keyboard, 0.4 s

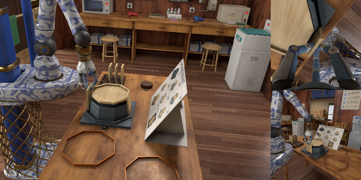R -212 544 1069, 5 100 1, -99 5 9, 3, tips 0 -14 146, 4 5 145, -6 5 143. Base. Camera 684, 2 45 89, 100 -5 0

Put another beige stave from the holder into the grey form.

> a2 f12 l2 z17
